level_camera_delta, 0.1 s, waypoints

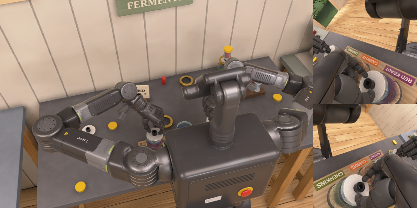R 195 975 786, -1 100 -2, -73 -2 -69, 16, tips 15 25 125, 15 69 126, 7 44 73, -10 39 65, -21 39 59. L -55 980 722, 0 100 -1, -96 1 29, 17, tips 15 -24 125, 15 -69 126, 6 -44 73, -10 -39 65, -21 -39 60. Base. Camera 1134, -4 75 66, 100 5 0

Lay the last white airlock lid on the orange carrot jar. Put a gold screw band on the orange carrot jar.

R496486502501500500501t500500500i500500500m500500500r500500500l499500499 L500498501501499501501t501501500i500500500m500500501r500499501l500500500 B500500500
